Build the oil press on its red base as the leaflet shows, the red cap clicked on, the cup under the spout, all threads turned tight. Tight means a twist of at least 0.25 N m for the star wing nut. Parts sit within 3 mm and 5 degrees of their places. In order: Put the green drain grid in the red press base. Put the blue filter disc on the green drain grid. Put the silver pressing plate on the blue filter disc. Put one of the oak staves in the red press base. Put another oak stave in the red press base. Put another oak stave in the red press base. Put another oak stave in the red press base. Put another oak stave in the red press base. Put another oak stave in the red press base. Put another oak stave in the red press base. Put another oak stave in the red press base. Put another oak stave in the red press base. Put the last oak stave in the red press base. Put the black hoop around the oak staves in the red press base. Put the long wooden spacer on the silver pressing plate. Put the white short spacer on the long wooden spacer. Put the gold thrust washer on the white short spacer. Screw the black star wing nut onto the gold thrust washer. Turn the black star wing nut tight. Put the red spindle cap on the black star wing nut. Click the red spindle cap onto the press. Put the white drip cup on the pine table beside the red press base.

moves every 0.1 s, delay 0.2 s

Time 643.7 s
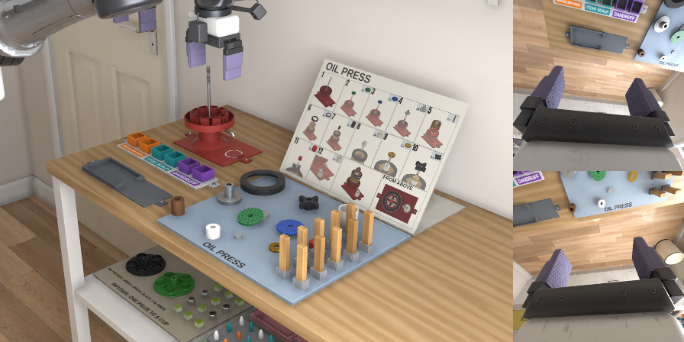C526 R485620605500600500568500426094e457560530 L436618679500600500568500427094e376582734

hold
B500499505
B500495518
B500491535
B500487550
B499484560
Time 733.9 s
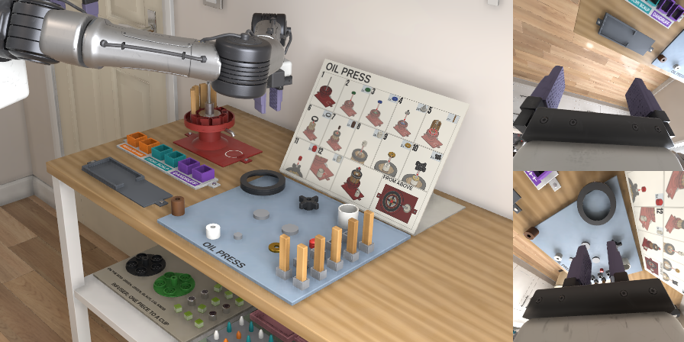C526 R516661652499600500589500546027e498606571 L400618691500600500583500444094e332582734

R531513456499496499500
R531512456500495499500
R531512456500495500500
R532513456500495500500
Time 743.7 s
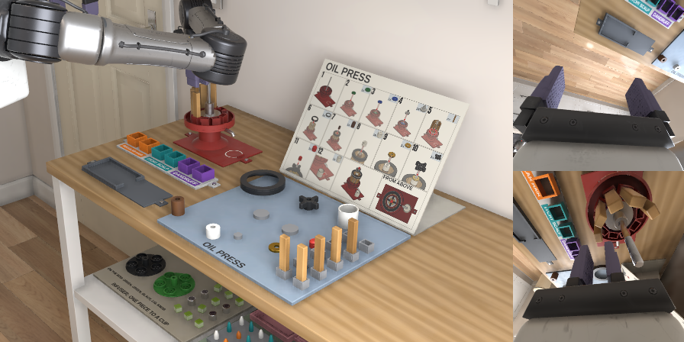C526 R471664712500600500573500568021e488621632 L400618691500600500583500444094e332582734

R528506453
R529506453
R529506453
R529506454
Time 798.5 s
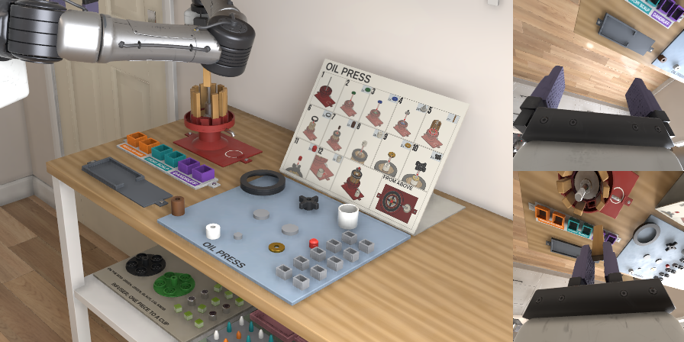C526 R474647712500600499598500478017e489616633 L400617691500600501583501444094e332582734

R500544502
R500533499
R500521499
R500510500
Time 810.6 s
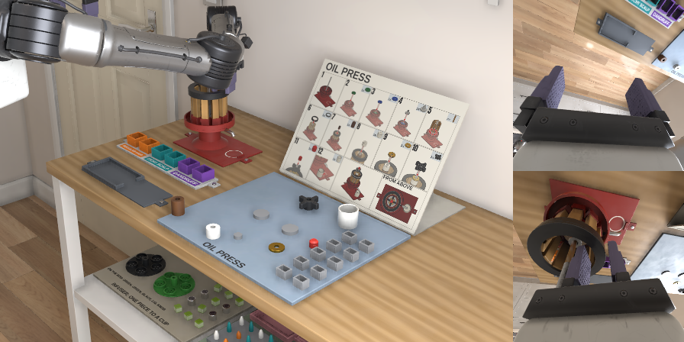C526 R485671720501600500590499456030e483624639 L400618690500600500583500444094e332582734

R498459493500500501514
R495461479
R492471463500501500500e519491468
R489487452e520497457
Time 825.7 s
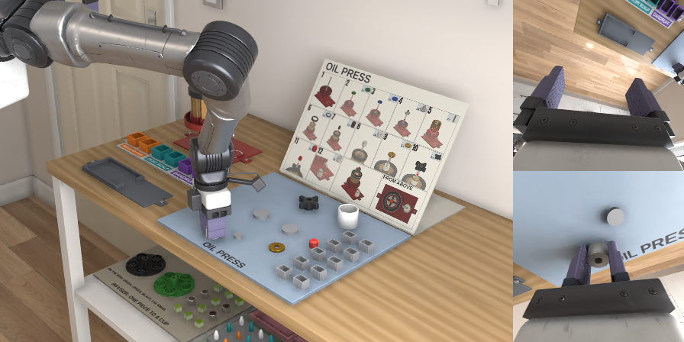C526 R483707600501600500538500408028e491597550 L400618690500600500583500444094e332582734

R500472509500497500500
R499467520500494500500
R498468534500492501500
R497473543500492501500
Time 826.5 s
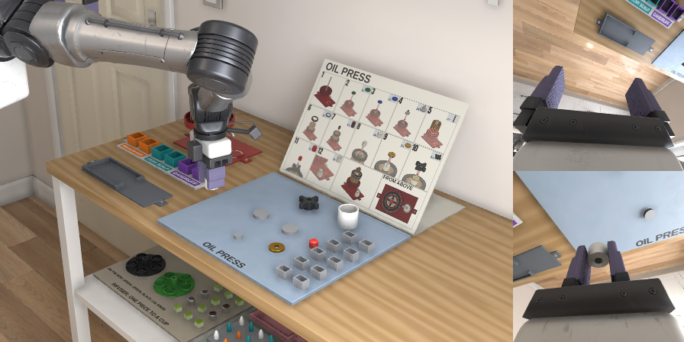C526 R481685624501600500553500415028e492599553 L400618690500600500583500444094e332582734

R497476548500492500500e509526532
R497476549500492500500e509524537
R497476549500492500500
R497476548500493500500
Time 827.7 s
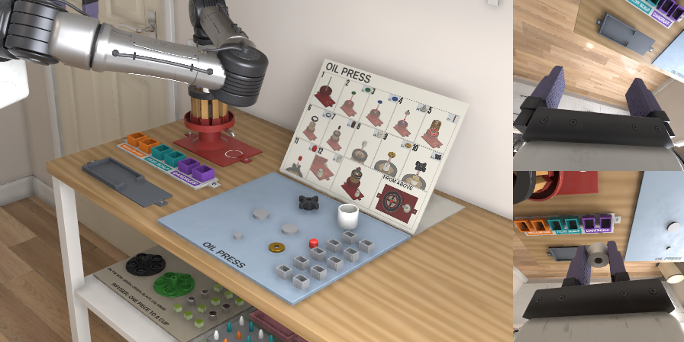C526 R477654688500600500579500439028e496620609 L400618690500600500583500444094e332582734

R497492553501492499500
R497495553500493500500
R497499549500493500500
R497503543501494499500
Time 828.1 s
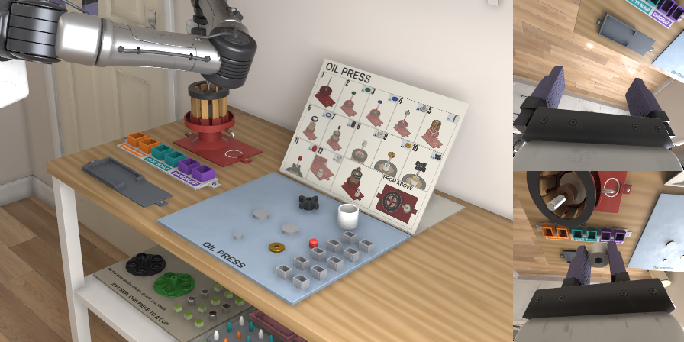C526 R476649711500600500586500449028e489619632 L400618690500600500583500444094e332582734

R498507529501495500500
R500510517501496500500
R501507507
hold
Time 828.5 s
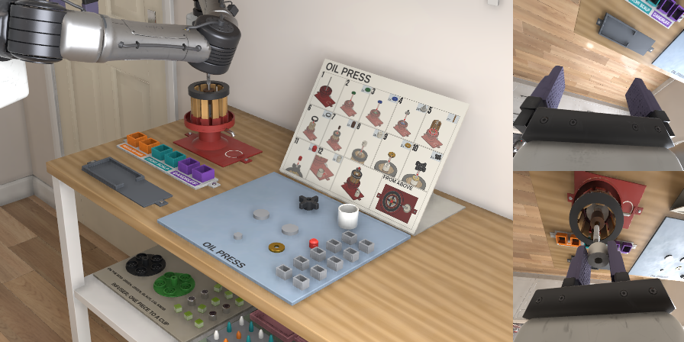C526 R475651725500600500590500456028e482618644 L400618691500600500583501444094e332582734

hold
hold
hold
R500502500
R500504500
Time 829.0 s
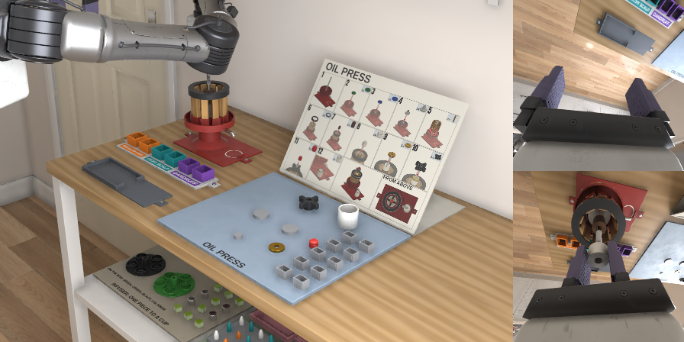C526 R475652725500600501590500456028e482618644 L400618690500600500583500444094e332582734

R500505500500500499500
R500505500
R500505500
R500505500
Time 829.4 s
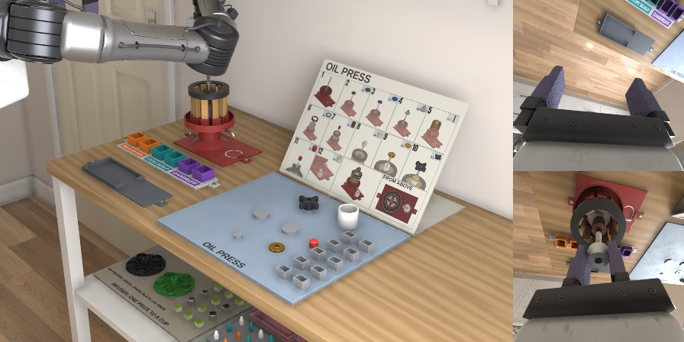C526 R475654725501600501590500456028e481619644 L400618690500600500583500444094e332582734

R500504500
hold
hold
hold
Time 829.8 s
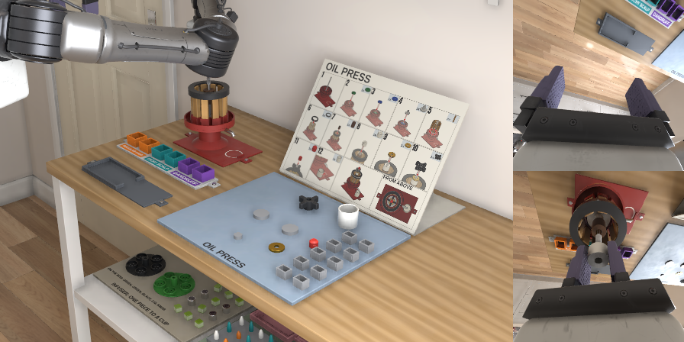C526 R475656725501600501590500456028e481620644 L400618690500600500583500444094e332582734

R500507500
R500515500
R500524500
R501529500e498509498
R501526500
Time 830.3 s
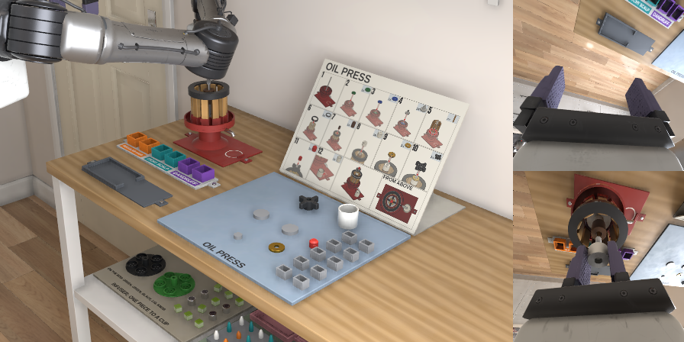C526 R475660725501600500590500456028e481622644 L400618690500600500583500444094e332582734

R500517500500500500510
R500509500
hold
hold
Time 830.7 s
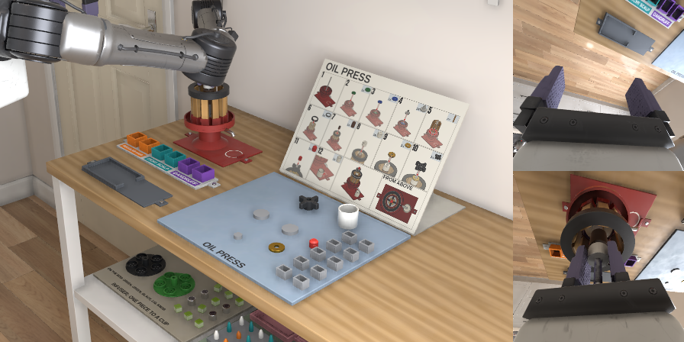C526 R475670725501600500590500456028e480625643 L400618690500600500583500444094e332582734

hold
hold
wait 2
R500491500
R500481500
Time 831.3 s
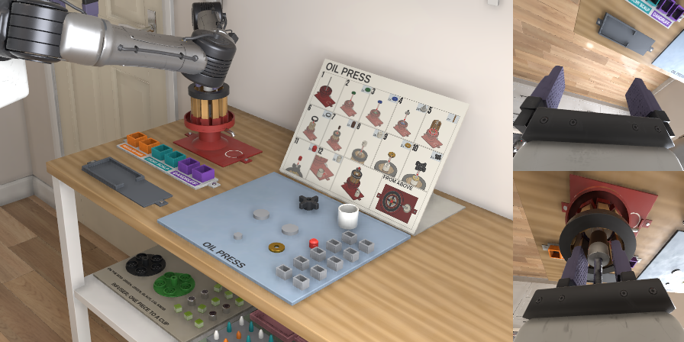C526 R475670725501600500590500456038e480625643 L400618690500600500583500444094e332582734

R501468500
R502460497500500500510
R505458485
R509465471
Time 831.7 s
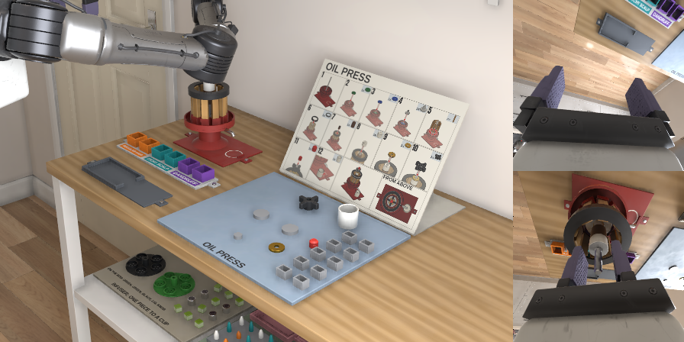C526 R475660725501600501590500456038e482620643 L400618690500600500583500444094e332582734

R513481457
R515496449
R515506446e522501447
R515510447e519498446
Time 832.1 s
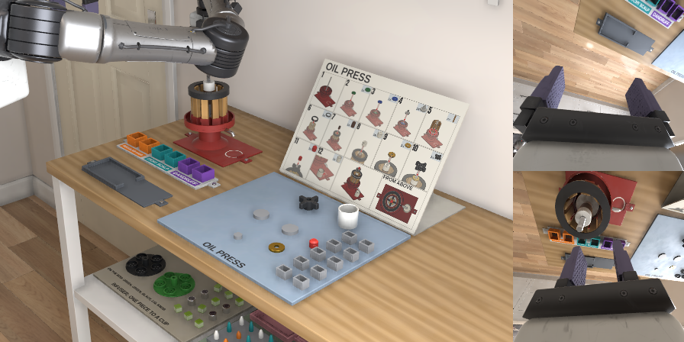C526 R480647711501600501590500456048e491618628 L400618691500600500583500444094e332582734

R516514448e514501446
R516517448499501501500e510501447
R515519449e507499447
R515521450e505494446
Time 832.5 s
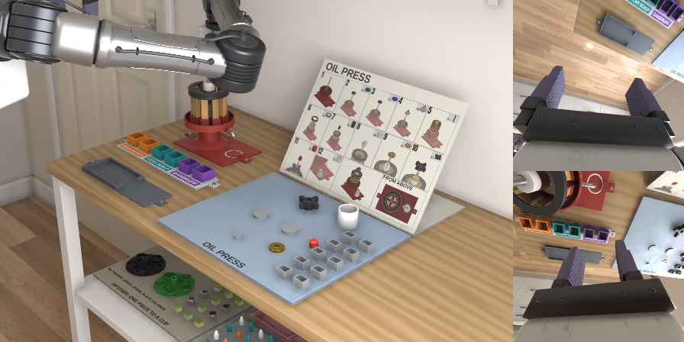C526 R486652688501600501590500456048e497618605 L400617691500600500583500444094e332582734

R514522451500500500500
R514522451
R515522451
R515522451
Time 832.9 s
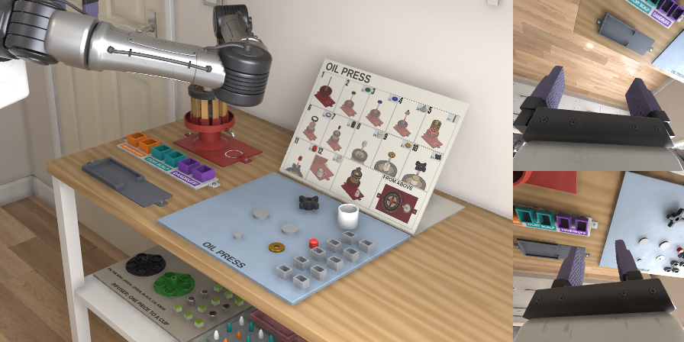C526 R493661666500600500589500455048e498614582 L400618690500600500583500444094e332582734

R515522451
R514522452
R514522451
R515522451500501500500
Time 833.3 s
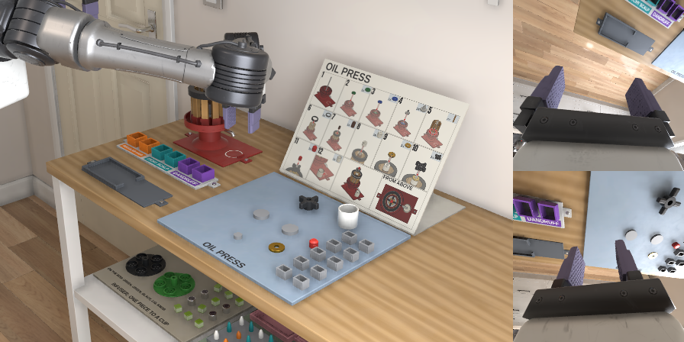C526 R499671645500600500589500455048e495606563 L400618690500600500583500444094e332582734

R515522451
R515522452
R515522452
R514521451
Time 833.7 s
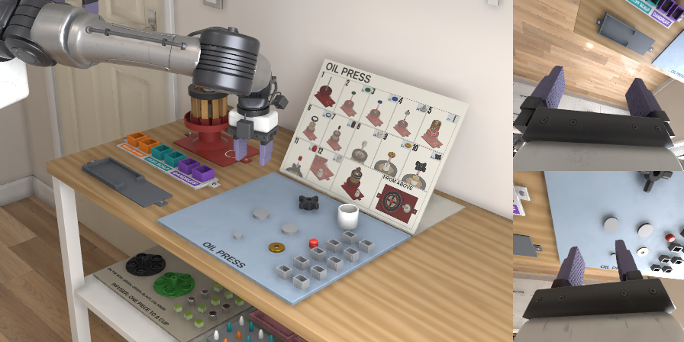C526 R506681623500600500589500455048e491595551 L400618690500600500583500444094e332582734

R514521451
R514522452
R514522456
R512520462
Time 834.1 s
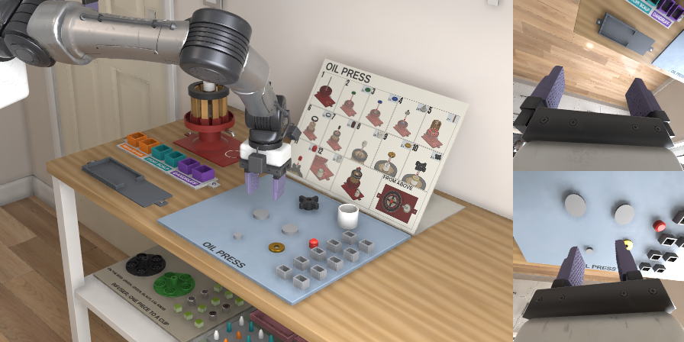C526 R512690602500600501589500455048e488588546 L400618690500600500583500444094e332582734

R507518475
R503515488
R501509497
R501503499
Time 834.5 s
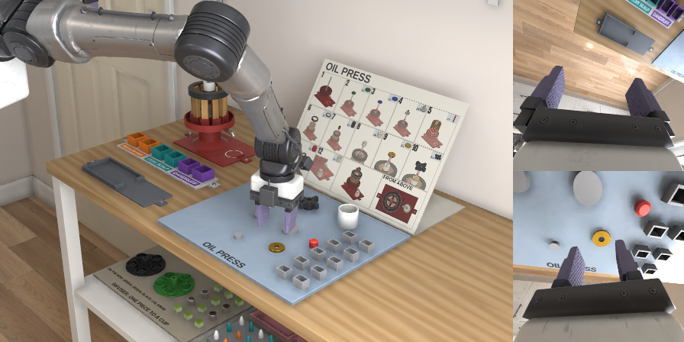C526 R516699588500600500589500454048e488589546 L400618690500600500583500444094e332582734

hold
hold
R499505500
R499510500
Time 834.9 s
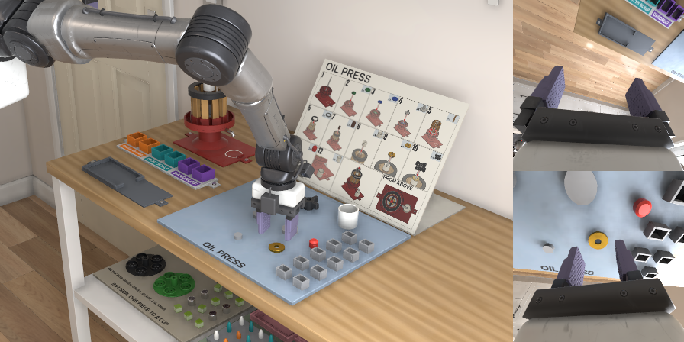C526 R517700588500600500589500454048e488589546 L400618690500600500583500444094e332582734

R500515500
R500518500
R500515500
R500511500
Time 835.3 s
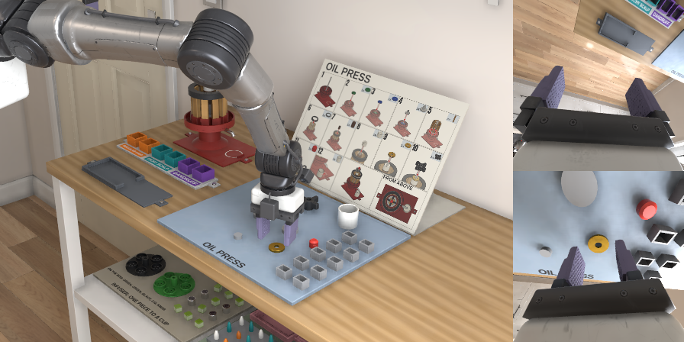C526 R516705588500600500589500454048e490593548 L400618690500600500583500444094e332582734

R500505500
hold
hold
R500500500500501500460
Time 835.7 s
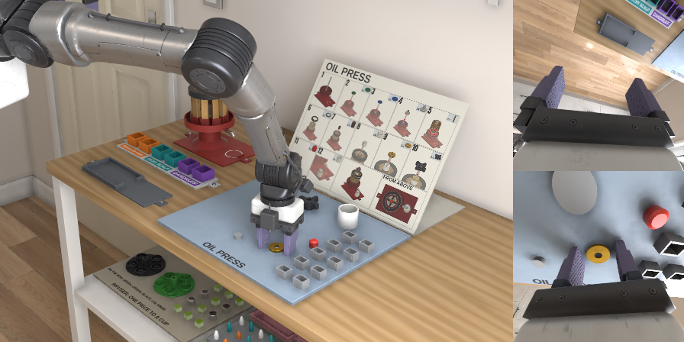C526 R516709588500600500589500455048e490595549 L400618690500600500583500444094e332582734

R500500500500501500460
R500500500500500500460
hold
hold
R500500500500500500460
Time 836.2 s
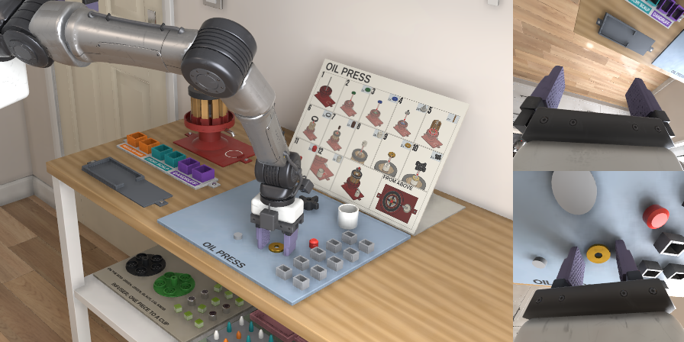C526 R516709588500600500589500454045e490595549 L400618690500600500583500444094e332582734

hold
hold
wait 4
R500492500
R499482502
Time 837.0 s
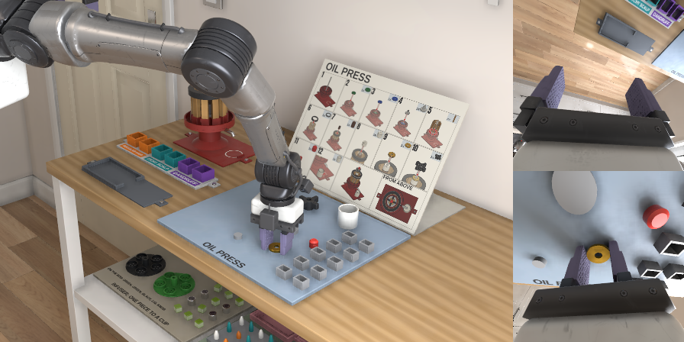C526 R516709588500600500589500454032e490595549 L400618690500600500583500444094e332582734

R497472511
R494467522
R490470535
R487475544
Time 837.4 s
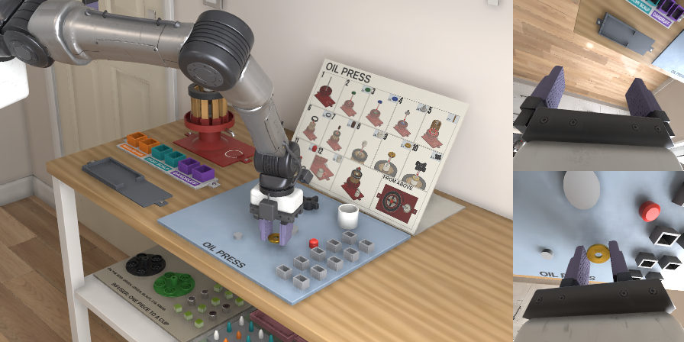C526 R515700591500600500589500454032e488589546 L400618690500600500583500444094e332582734

R485478549
R485478550
R485478550500499500500
R485478549
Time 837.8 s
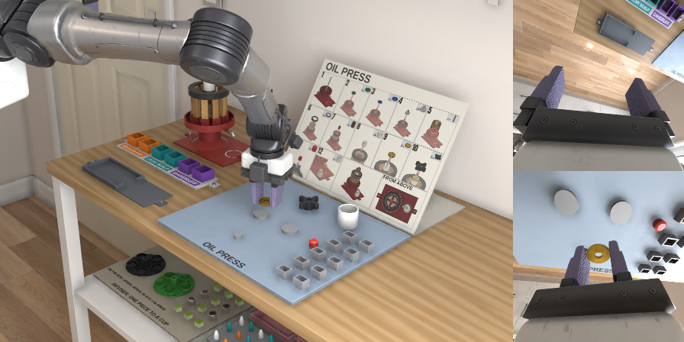C526 R509689610500600500589500454032e490593549 L400618690500600500583500444094e332582734

R486478549
R486478549
R485479550
R485479550e510521536
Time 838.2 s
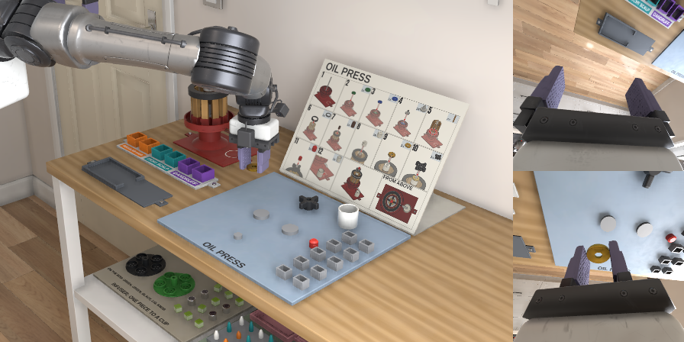C526 R503679631501600500589500455032e494603558 L400618690500600500583500444094e332582734

R486478549e509518540
R487477549e507519541
R485479549
R485479549
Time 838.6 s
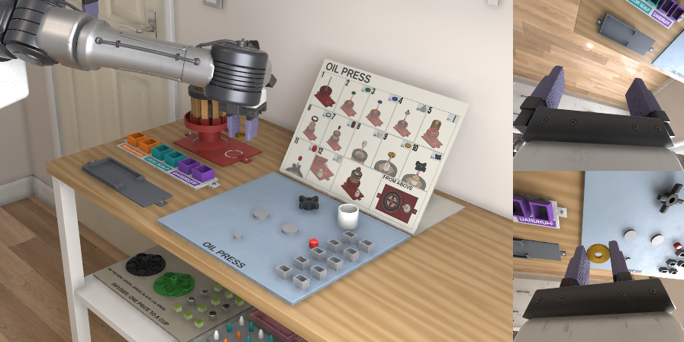C526 R497669653501600500589500455032e498612574 L400618691500600500583500444094e332582734

R485478549500499500500
R485478549
R485480550
R485483551
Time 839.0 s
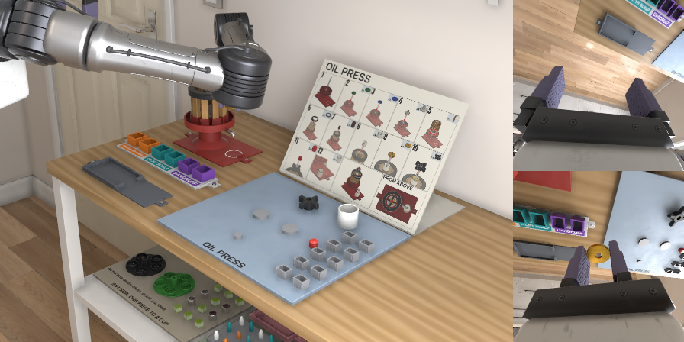C526 R490660674500600500589500455032e498618596 L400618690500600500583500444094e332582734

R485486551
R484488552
R484492553
R484496553
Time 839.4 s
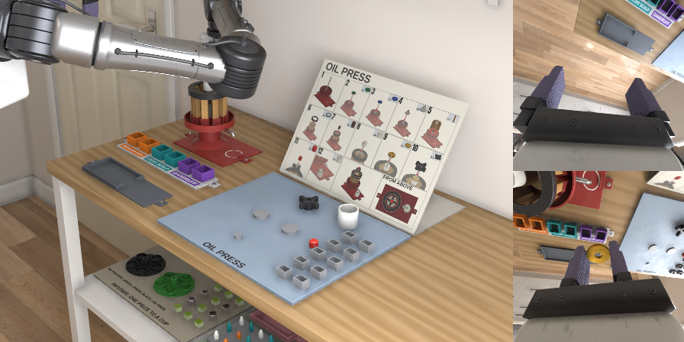C526 R484653696500600500589500455032e493619619 L400618690500600500583501444094e332582734

R486499549e479495546
R487502542e480494539
R492506530501499500500
R496510517
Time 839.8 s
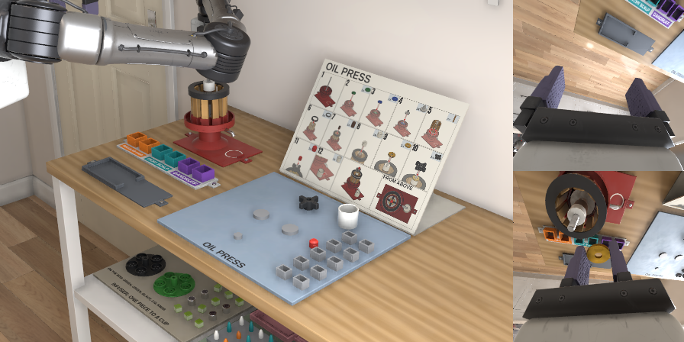C526 R477651718500600499589500455032e484618640 L400617691500600500583501444094e332582734

R499507506
R499502501500500500500
R500500500
hold
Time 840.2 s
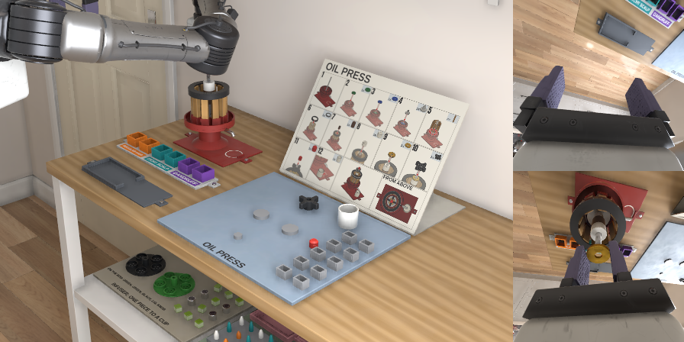C526 R475654725500600500590500456032e482618644 L400618690500600500583500444094e332582734

hold
R501502500
R501505500
R500506500
R499505500
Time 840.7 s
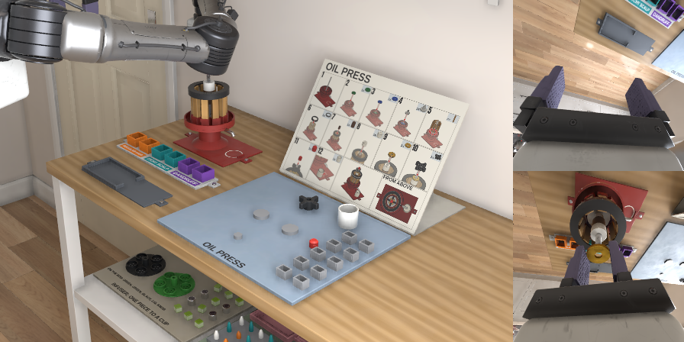C526 R475655725500600500590500456032e481619644 L400618691500600500583500444094e332582734

R500504500
R500504500
R500504500
hold
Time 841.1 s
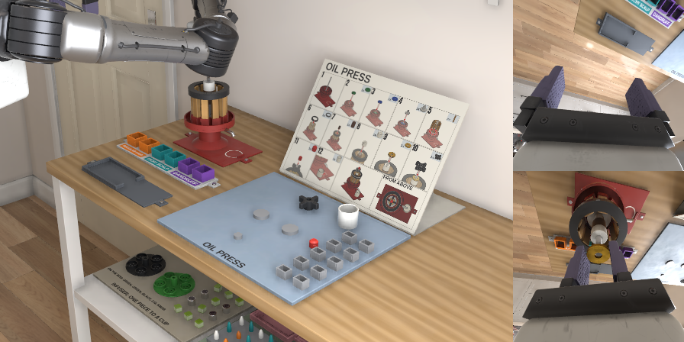C526 R475656725500600500590500456032e481619644 L400618690500600500583500444094e332582734

hold
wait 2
R500500500
R501504500
R501509500
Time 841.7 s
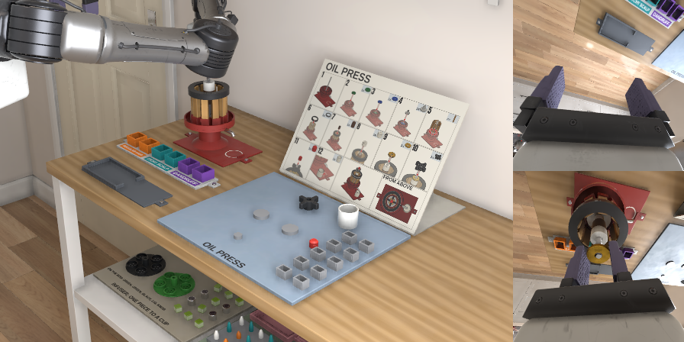C526 R475657725500600500590500456032e481620644 L400618690500600500583500444094e332582734

R500515500
R500517500
R500516500
R500511500500500500510
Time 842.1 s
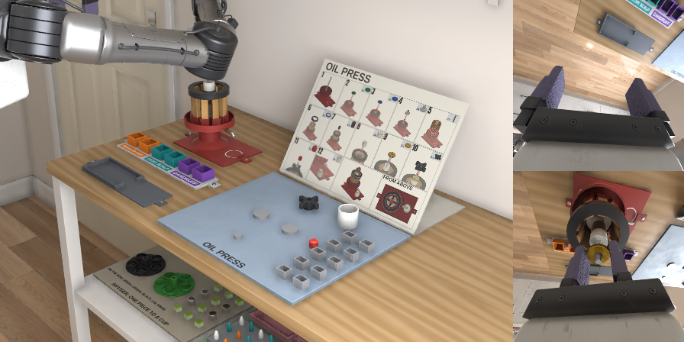C526 R475662725500600500590500456032e481623644 L400618690500600500583500444094e332582734

R500505500
hold
R500500500
hold
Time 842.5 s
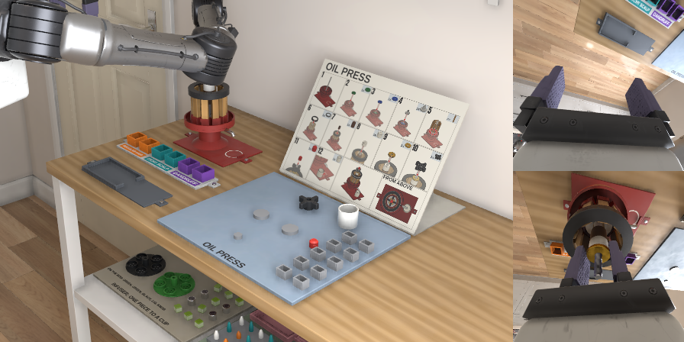C526 R475666725500600500590500456032e480624643 L400618690500600500583500444094e332582734

hold
hold
hold
R500492500
R500482500500499500500
